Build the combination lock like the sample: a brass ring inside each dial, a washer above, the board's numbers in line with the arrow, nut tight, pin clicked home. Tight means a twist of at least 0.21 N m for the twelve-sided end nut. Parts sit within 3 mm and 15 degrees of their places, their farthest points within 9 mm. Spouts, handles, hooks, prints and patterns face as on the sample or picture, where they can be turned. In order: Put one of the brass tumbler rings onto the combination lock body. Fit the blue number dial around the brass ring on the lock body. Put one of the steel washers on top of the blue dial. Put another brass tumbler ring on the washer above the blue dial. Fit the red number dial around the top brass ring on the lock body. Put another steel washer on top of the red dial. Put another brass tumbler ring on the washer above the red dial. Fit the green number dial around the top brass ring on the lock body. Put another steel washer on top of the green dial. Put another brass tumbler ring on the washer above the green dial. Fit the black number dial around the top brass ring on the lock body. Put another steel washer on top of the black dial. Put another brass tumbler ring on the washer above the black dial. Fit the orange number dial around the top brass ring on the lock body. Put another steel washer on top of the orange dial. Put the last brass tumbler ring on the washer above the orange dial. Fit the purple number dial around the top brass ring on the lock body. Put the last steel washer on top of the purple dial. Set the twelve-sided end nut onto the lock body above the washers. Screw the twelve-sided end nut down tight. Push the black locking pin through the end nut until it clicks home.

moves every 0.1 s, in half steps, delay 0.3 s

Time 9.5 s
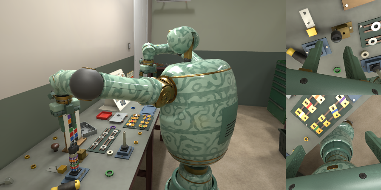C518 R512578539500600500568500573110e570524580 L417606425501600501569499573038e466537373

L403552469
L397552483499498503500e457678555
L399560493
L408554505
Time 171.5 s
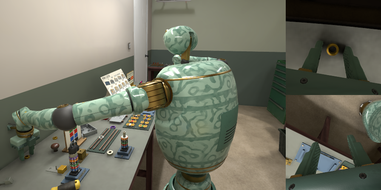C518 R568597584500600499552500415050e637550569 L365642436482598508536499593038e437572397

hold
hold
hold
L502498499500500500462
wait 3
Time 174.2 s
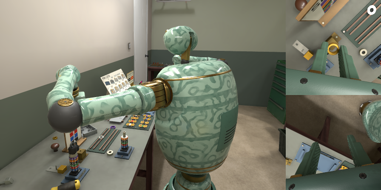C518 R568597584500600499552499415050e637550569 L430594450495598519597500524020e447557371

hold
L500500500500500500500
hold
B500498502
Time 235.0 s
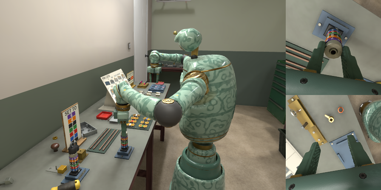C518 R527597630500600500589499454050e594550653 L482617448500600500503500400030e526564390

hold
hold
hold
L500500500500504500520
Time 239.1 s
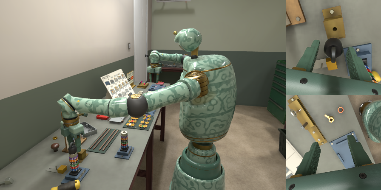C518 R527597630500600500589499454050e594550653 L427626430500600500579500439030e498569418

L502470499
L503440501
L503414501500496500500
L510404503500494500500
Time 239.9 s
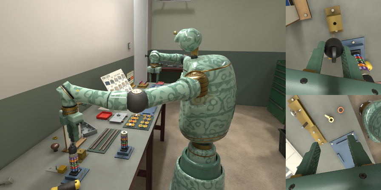C518 R527597630500600500589499453050e594550653 L428608431499600500580500441030e500561414

L600480533501492497500
L603482534501492497500
L601480535500492496500
L600480533500492496500
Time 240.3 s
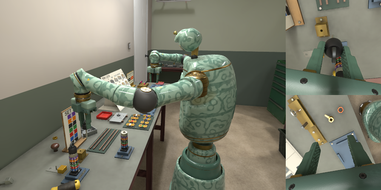C518 R527597630500600499589499454050e594550653 L445600436499600499584501446030e510558401

L600480533501492497500
L600482533501492497500
L588484529501492497500
L568488521501494497500
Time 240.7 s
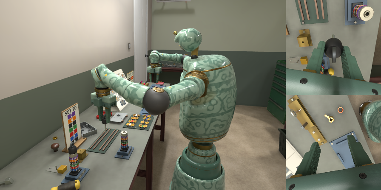C518 R527597630500600499589499453050e594550653 L465596443499600500587501450030e519555394

L539494513
hold
hold
hold
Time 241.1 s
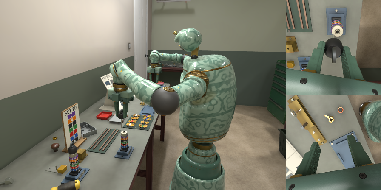C518 R527597630500600499589499454050e594550653 L482593448499600500589501455030e524554391

hold
L500514496500494500500
L498528490500490500500
L497528493500492500500
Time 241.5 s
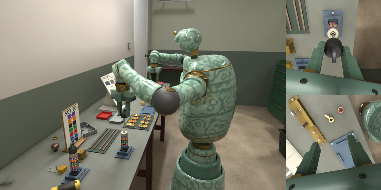C518 R527597630500600500589500454050e594550653 L482593448500600500589500455030e524554391

L499520496
L502518499
L503522501
L501528502
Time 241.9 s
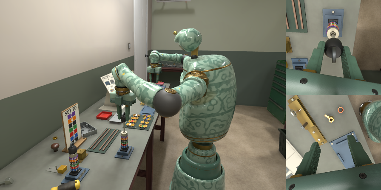C518 R527596630500600500589500454050e594550653 L481598447500600500591500459030e525555390

L501532502
L501530502
L503528501
L500528500
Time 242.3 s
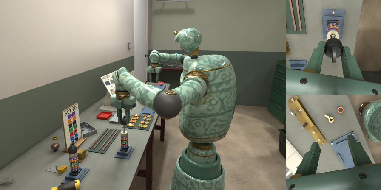C518 R527597630500600500589500453050e594550653 L482604447500600500591500459030e525557390

L500534500
L500538500
L502538499
L502538499
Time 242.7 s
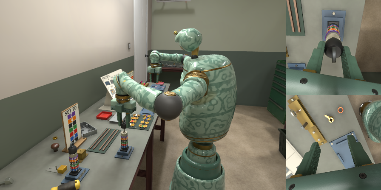C518 R527597630500600499589500454050e594550653 L482608447499600500591500459030e525558390

L502536499
L502528499
hold
hold
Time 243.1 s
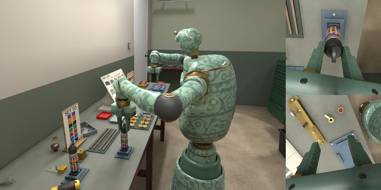C518 R527596630500600499589500454050e594550653 L482612447499600500591501459031e526559389

hold
L502508499
L502496499e498490501
L500492500
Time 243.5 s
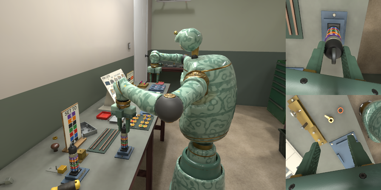C518 R527597630500600499589500454050e594550653 L482613447499600501591501459030e526560389

hold
hold
hold
hold
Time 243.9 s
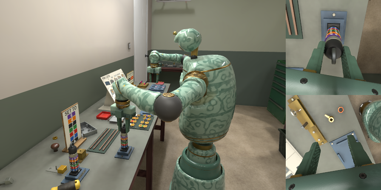C518 R527596630500600500589499453050e594550653 L481612447500600500591500459030e526558389

L503500501
L503502501
L502502499
hold
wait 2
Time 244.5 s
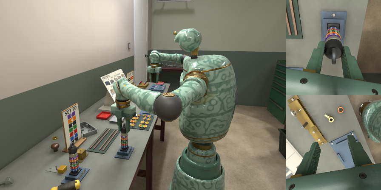C518 R527596630500600500589500453050e594550653 L482613447500600500591500459030e526558389

L502500499498500501526
hold
hold
hold
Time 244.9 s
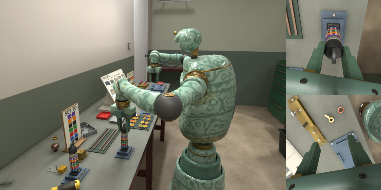C518 R527596630500600500589500454050e594550653 L482613447500600500591500459056e526558389

L500484500
L500456500
L505428496
L513412489502500499500
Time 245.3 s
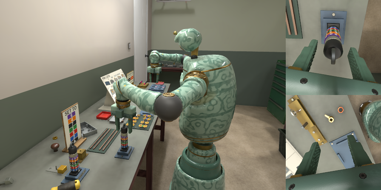C518 R527597630500600500589499454050e594550653 L482612447500600500591500459056e526558389

L530418472
L549438449
L562458432
L568468425
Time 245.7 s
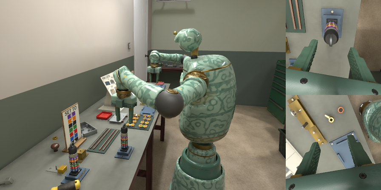C518 R527597630500600499589499454050e594550653 L484596445499600500591501459056e528554388

L564474431
L555478443
L538484460
hold
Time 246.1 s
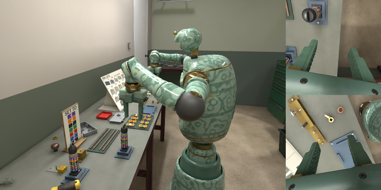C518 R527596630500600499589500454050e594550653 L498588429499600501591501459056e546556381

L505500496
hold
hold
hold
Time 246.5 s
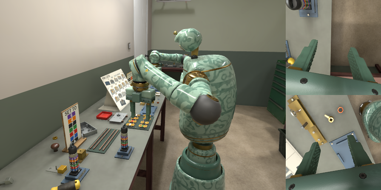C518 R527597630500600499589499453050e594550653 L502586426500600500591500459056e552557380

hold
hold
hold
hold
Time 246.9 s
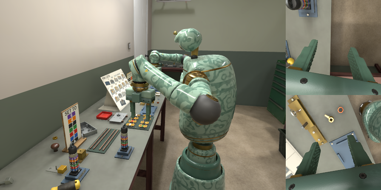C518 R527596630500600500589500454050e594550653 L502586426500600500591500459056e552556380

hold
hold
hold
hold
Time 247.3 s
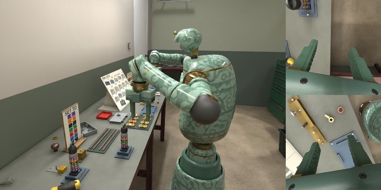C518 R527597630500600500589500454050e594550653 L502586426500600500591500459056e552556380

done
